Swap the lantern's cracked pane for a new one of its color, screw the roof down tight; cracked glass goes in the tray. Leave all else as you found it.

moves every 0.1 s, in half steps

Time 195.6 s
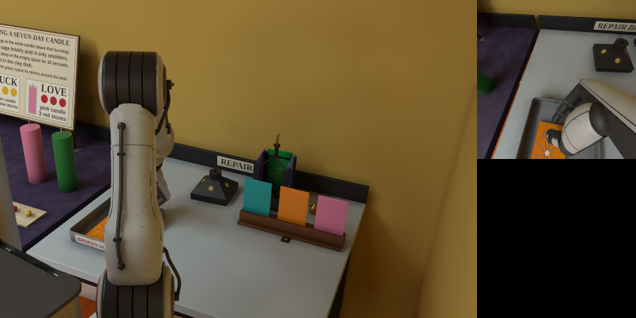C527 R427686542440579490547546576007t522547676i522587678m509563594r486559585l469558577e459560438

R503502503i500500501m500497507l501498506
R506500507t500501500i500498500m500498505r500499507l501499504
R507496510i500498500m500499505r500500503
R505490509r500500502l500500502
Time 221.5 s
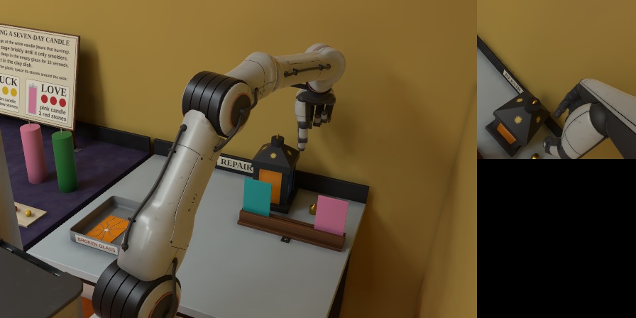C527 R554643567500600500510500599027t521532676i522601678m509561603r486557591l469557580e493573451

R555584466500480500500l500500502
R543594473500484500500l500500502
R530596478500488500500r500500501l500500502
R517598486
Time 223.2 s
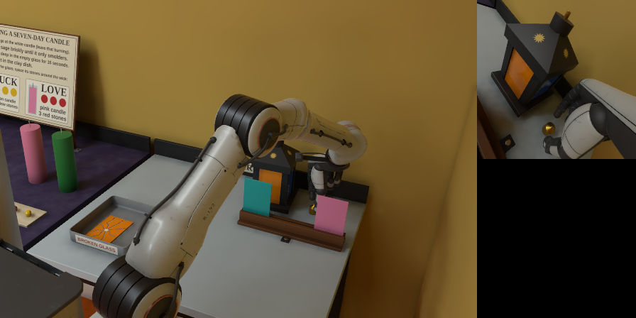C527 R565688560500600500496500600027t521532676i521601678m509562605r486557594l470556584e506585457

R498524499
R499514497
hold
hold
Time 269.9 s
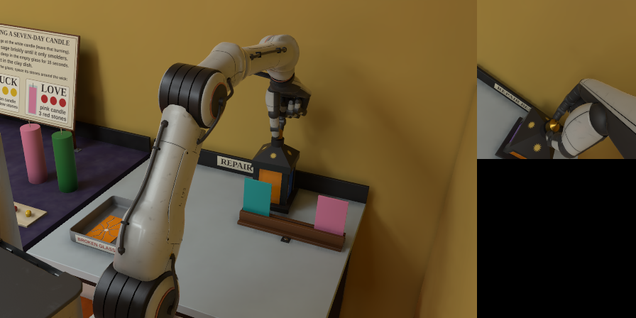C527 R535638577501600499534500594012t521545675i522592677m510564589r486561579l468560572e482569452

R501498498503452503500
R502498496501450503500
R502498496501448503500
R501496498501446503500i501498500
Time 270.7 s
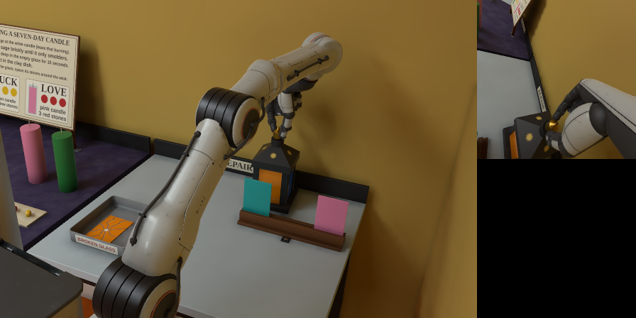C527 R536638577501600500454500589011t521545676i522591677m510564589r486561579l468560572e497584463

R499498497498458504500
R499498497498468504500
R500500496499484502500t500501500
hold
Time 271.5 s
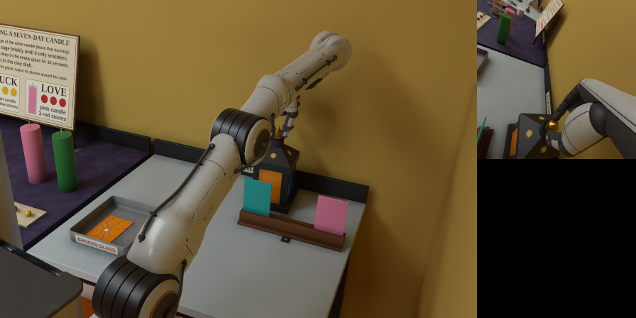C527 R536638577500600500438500578011t521545676i522592677m509563593r486559582l469558575e503597471

R499500497499502502500t501513496i501488497m500499504r500500503l502499503
Rm500500496r500501496
Rt501509498i501490498m500500496l501501497
Rt501507498i501492498m500500496r500501496l500501497
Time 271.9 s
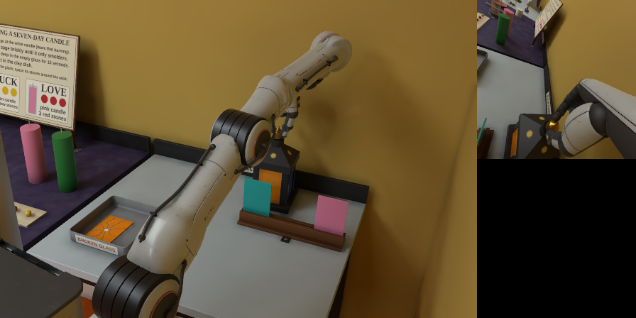C527 R536638577499600500438500579008t521546676i522590677m509562596r486558586l470557578e504597471

R499500497501502498500t501503500i501497500m500500496l500501497
R499500497500504500500m500500496r500501496l500501497
R499500497500514500500t501505499i501495499m500501496r500501497l500501497
R499500497500530500500t501507498i500493498r500501497
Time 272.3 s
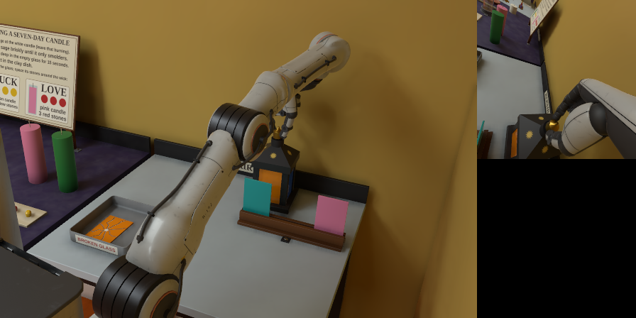C527 R536638577499600499445500584009t522546676i522591678m509563591r486560581l469559574e502594469

R498498495501542498500t501509498i501492498m500502498r499502498
R499498497501550498500t502510497i501491497
R499498497501560498500t502511497i501489497m500501499
R499500497501562498500t502512497i501488497l500500499
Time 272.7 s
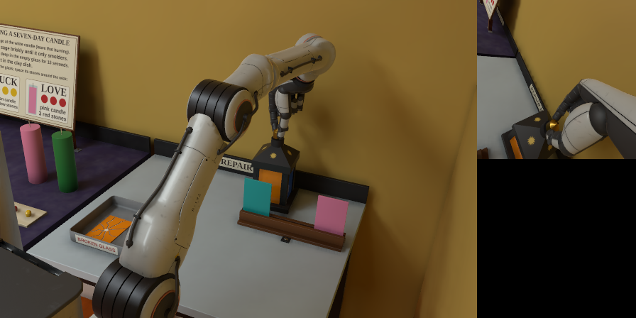C527 R536638577499600499483501598009t521547676i522591677m509564589r485561580l469559573e493579459

R499498497501560498500
R499498497502556496500t502511497r500500499
R499500497502554496500
R499500497501552498500
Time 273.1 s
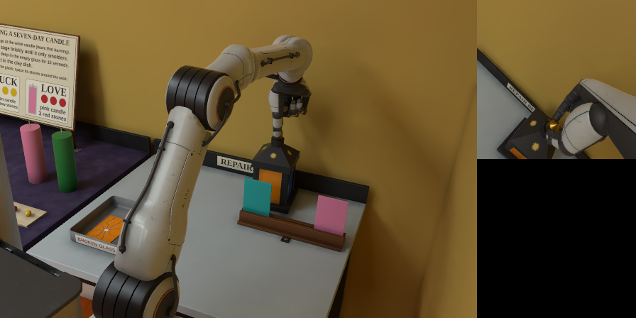C527 R535638577499600500525500597009t522547676i522590677m509564589r485561579l468559572e485571452

R501500498499548497500
R501500498499548497500
R499500497499548497500
R499500497499552497500
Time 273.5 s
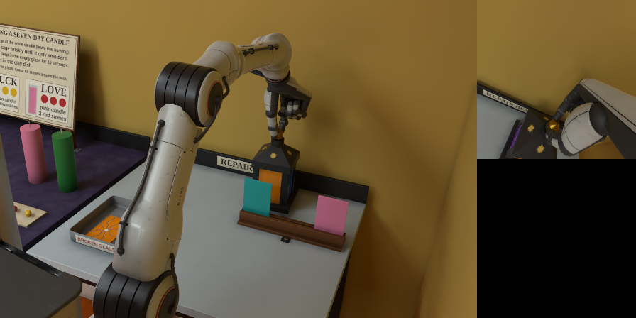C527 R535638577499600501554500584009t522547676i522590677m509564589r485561579l468559572e480569451

R501500498497556497500
R501500498496564498500
R501500498496576498500
R499500497496580498500
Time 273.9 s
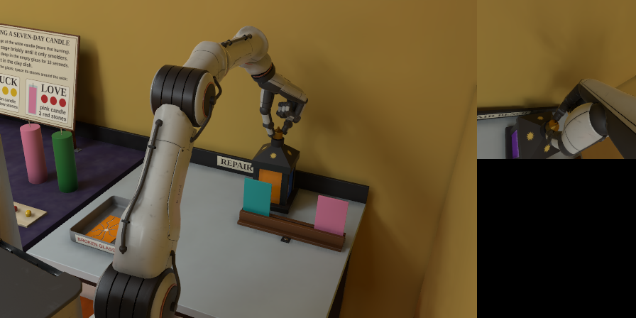C527 R535638577499600501588500548009t522546676i522590677m509564589r485561579l468559572e477572458

R499500497496578498500
R499500497496570498500
R499500497496560498500
R499500497497550501500
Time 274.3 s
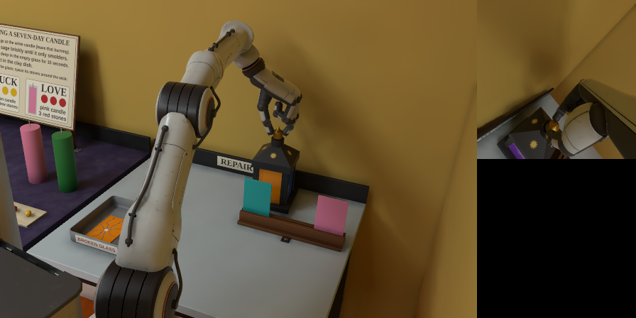C527 R535638578501600501600500491009t522546676i522590677m509564589r485561579l468559572e476584472

R499500497497532501500
hold
hold
hold
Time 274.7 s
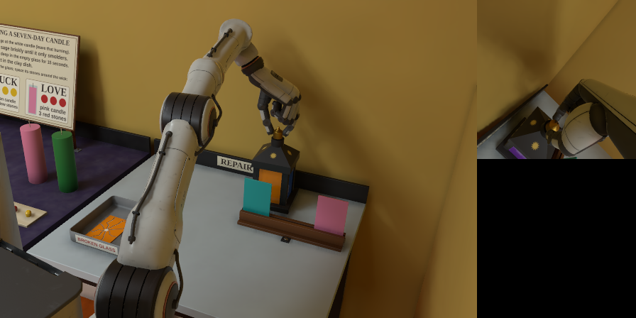C527 R535638578501600501598500482009t521546676i522590677m509564589r485561579l468559572e477592479

Rt501510497i501491497
Rt500504499i500497499
R500500496500494500500t500499500i500501500
R500500496500486500500t500498500i500501500
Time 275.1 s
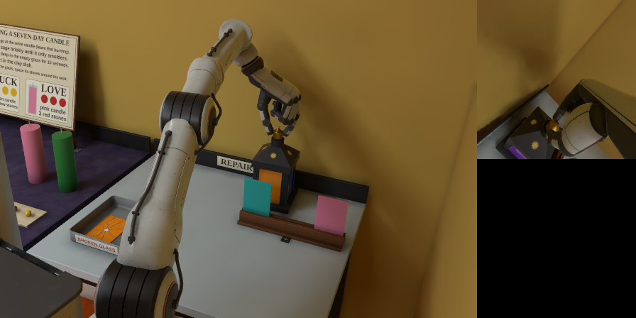C527 R535638578501600500599499484010t521546676i521591677m509564589r485561579l468559572e477591478

R502498496500468500500t500498500i500501500
R502498496502450501500t500498500i500501500
R501496494502436501500
R501496494502426501500
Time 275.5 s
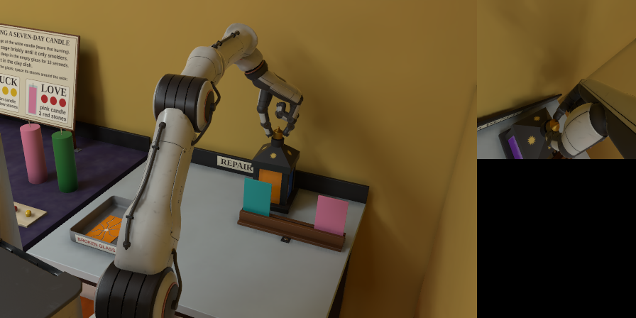C527 R535639578500600499598500519014t522543676i521593677m509564589r485561579l468559572e476578467

R502496496504422502500t500497500i500499500m500497504r500498505l501498505
R502494496505422502500i500500501m500497506l501498504
R502494496506428501500t500497500m500499511r501496506l501498508
R502494496506438501500m499500509r500498507
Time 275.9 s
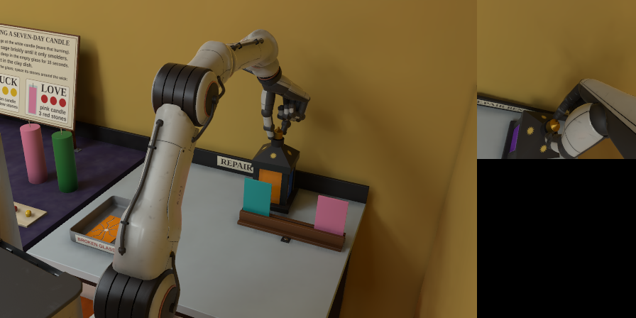C527 R535639577500600499572501569015t521540676i521594678m509561596r486558585l469557577e478570454

R502494496504444502500m500499506r500499506
R502494496504448502500m500500503r500501505l501500502
R502496496504450502500m500500503r500500503l501500502
R502496496504452502500r500500503l501500502
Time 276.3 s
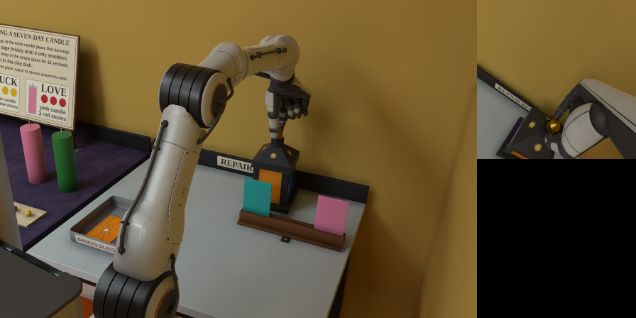C527 R535639577501600499538501592016t521540676i522594679m509561602r486557592l469556582e482569452

R501496498504452502500m499501503l500500502
R501496498503450503500l500499502
R502496496501448503500
R502496496501446503500
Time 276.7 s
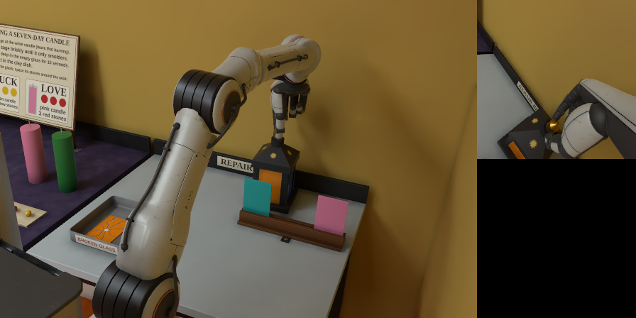C527 R535638577501600499496501600016t521540676i522594679m509562605r486557593l469555584e487573455

R501496498501440503500
R501496498501436503500
R501498498501442503500
R502498496501452503500l501500500
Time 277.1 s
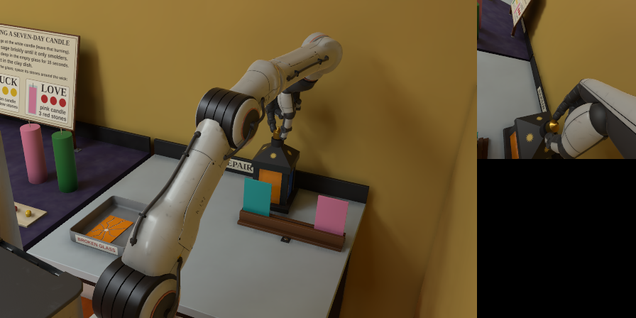C527 R536638577501600500454500589016t521540676i522594679m509562605r486557594l469555584e497584463

R500498496501460503500
R499498497499468502500
R499498497499482502500i501500500
R500498496m499500501
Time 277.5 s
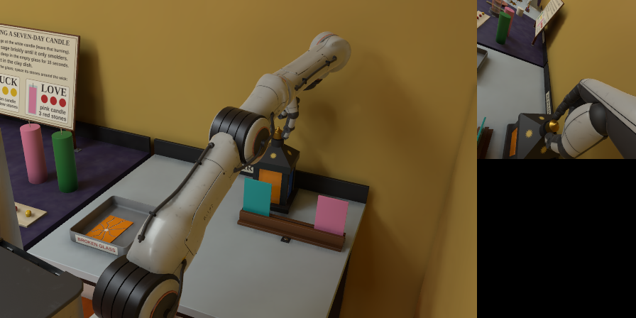C527 R536638577500600500438500578016t521540676i522594679m509562605r486557594l470555584e503596471

R500496496499500502500
hold
R499500497
Rt500502501i500495500
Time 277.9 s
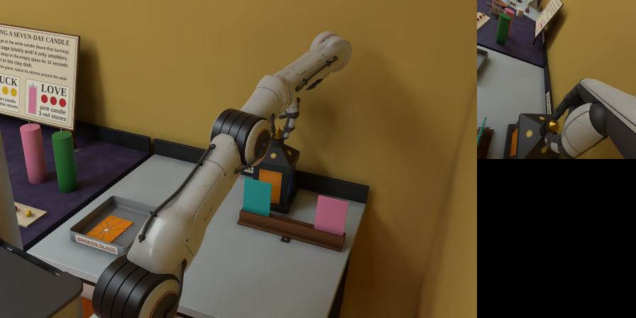C527 R536638577500600500438500578016t521540676i523594679m508562606r486557594l470555584e504597471

Rt500503501i500494500
Rt500504500i500493499
Rt500505500i500498499
R500500496500502500500t500505500
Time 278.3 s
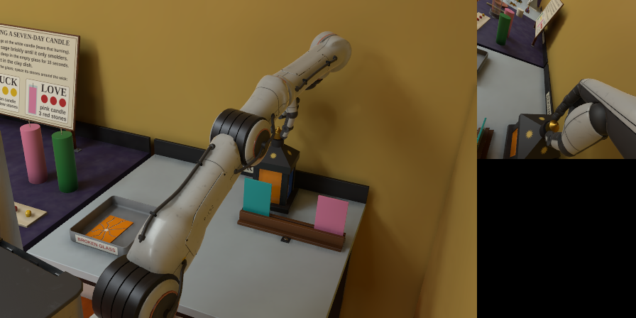C527 R536638577500600500438500579010t522544677i523590679m508562606r486557594l470555584e504597471

Rt500500499i500497499
Rt501504498i501491498m500500498r500500499l500500499
R499498497500504500500t501510497i501485496m500499495r500500496l501500496
R499498497500510500500t501514497i502482495
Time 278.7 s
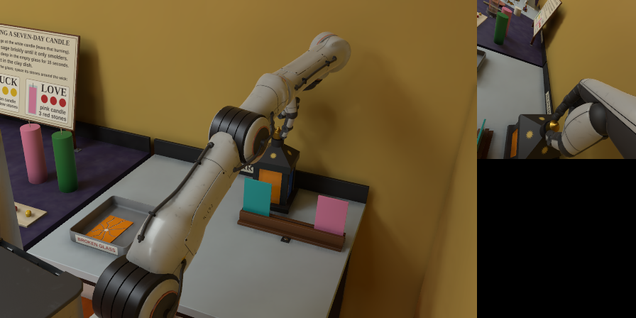C527 R536639577499600500440500580009t521545676i523589678m508562604r486557592l470555583e503596470

R500498496500526500500m501500495r500500496l501501496
R500498496501540498500i501485495m501500495r500500496l501501496
R500498496501550498500r500500496
R502498496501558498500t503513496m500500496r500501496l500501497
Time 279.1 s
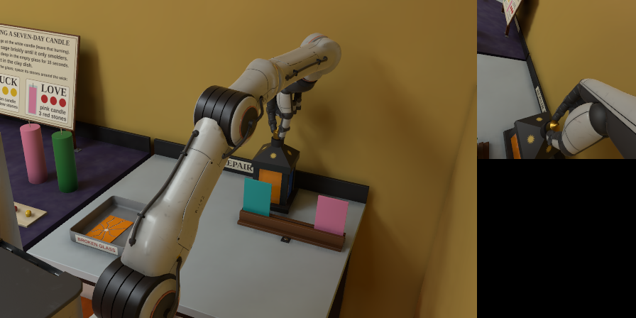C527 R535638577499600499468500595008t520546676i522589678m509561597r486557586l470556577e496583462

R502498496501562498500m500500496r500501496l500501497
R502500496501562498500
R502500496502558496500m500500496r499501496l500501497
R500498496502554496500
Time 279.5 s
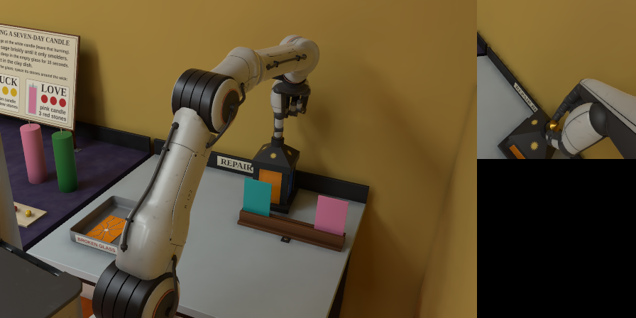C527 R535638577498600500508500600008t522546676i522589678m509562593r486558582l470558574e487572454

R500498496499550497500m500501497r499502498l500501498
R502500496499550497500
R500500496499550497500t501512497m500502498r500502499l500501499
R500500496499548497500
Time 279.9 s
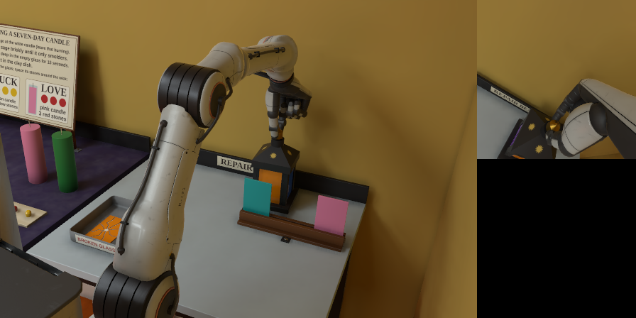C527 R535638577499600501549500587009t522546676i522589678m509563590r486560580l469559572e481569451

R500500496499550497500
R500500496497556497500
R500500496496564498500
R500500496498574499500
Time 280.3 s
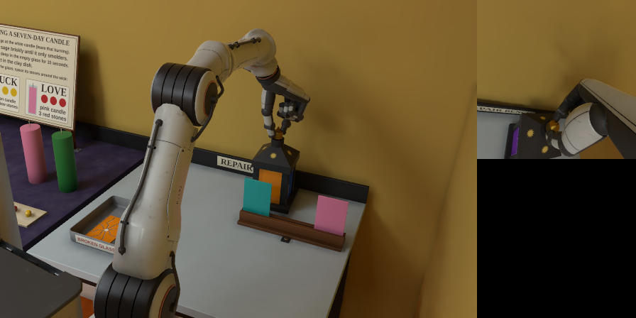C527 R535638578499600501582501558009t522546676i522589678m509564589r486560580l469559572e478570455

R499500497497580497500
R499500497496582498500
R499500497496574498500t499513496i502484495r499501499
R499500497496562498500
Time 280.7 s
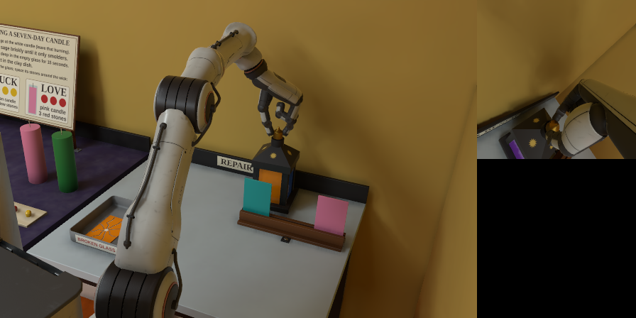C527 R535638578500600502600500504009t521545676i522589678m509564589r486561580l469559572e476580468

R497500497496554500500
R497500497497536501500
hold
hold
